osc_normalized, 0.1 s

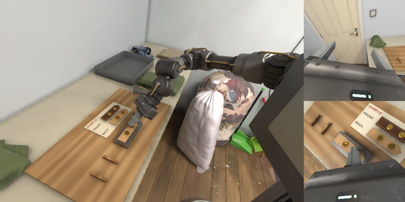R 554 -230 914, 52 34 -78, 55 -84 0, 0. L 483 421 1274, 97 -16 -17, -22 -89 -40, 110. Camera 488 237 1400, -1 -80 -60, -99 -9 13

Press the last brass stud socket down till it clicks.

[-0.002, -0.002, -0.015, 0.000, 0.000, 0.000, 0.99, 0.000, 0.000, 0.000, 0.000, 0.000, 0.000, -1.00]
